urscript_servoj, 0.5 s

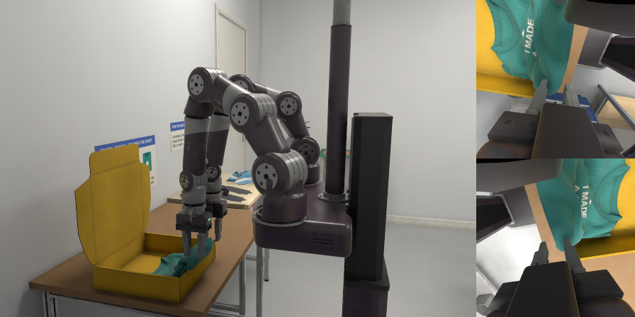R joints -26 21 37 110 1 11 -66, 332 -58 125, 0 1 -100, 100 0 0, 34. L joints -22 30 22 121 -2 6 -65, 335 79 126, 1 0 -100, -100 -1 -1, 34. Torso joints 764. Base. Camera -90 1015 580, 29 -94 -16, -96 -29 0
servoj([-0.4459, 0.3729, 0.6511, 1.9155, 0.0215, 0.1973, -1.1497]) # right
rq_move(164) # right
servoj([-0.3857, 0.5219, 0.3878, 2.1141, -0.0412, 0.1060, -1.1310]) # left
rq_move(164) # left
set_torso([0.764])
set_base([0.000, 0.000, 0.0000])

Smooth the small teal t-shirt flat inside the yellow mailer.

servoj([-0.4338, 0.2819, 0.5829, 1.9470, -0.0105, 0.3251, -1.1309]) # right
rq_move(172) # right
servoj([-0.3754, 0.4184, 0.3232, 2.1448, -0.0382, 0.2423, -1.1454]) # left
rq_move(172) # left
set_base([0.000, 0.000, 0.0001])
